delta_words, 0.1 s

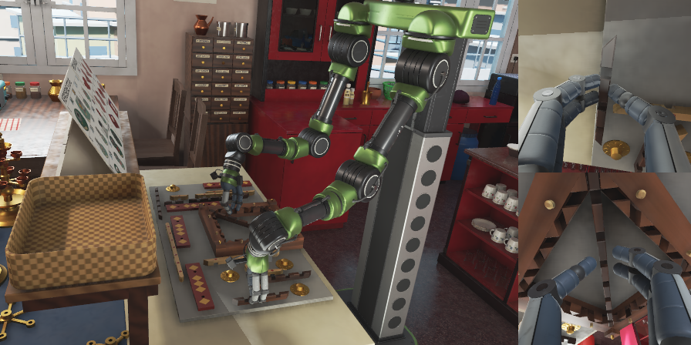R -40 728 1443, 11 99 2, 46 -7 88, 19, tips 0 -19 145, 12 18 147, -12 17 147. L 46 763 999, 2 100 -8, -32 9 94, 6, tips 0 11 144, 12 -12 146, -12 -12 146. Base. Camera 808, 3 37 93, 100 -8 0

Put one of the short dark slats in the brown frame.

R left 10 up 8 away 4 cw 1 tipleft 1 close 1t500500500i500500500m500500500 L left 2 up 12 away 9 cw 1 close 6t500483492i500514494m500514494 B500500500
